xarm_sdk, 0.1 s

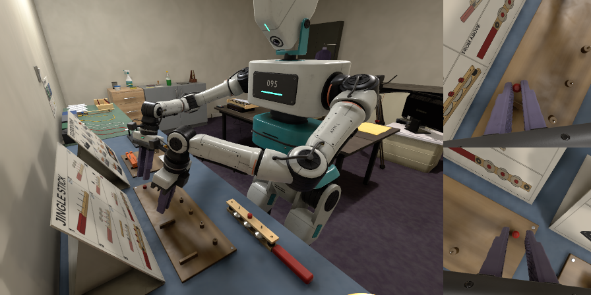R 573 -243 847, 31 12 -95, 35 -94 0, 27. L 572 -20 842, 21 -29 -93, -82 -58 0, 14. Base. Camera 716 539 1283, -50 -76 -40, -83 56 -1
right.set_servo_cartesian([573.4, -243.1, 847.3, -179.9, -19.1, 20.7])
right.set_gripper_position(181)
left.set_servo_cartesian([572.4, -19.6, 842.1, -179.8, -21.2, -55.0])
left.set_gripper_position(93)
base.move(0.0, 0.0, 0.0)

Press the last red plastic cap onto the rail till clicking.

right.set_servo_cartesian([573.3, -243.1, 839.6, -180.1, -19.5, 20.8])
left.set_servo_cartesian([552.7, 1.3, 855.5, -180.0, -20.9, -54.7])
left.set_gripper_position(0)
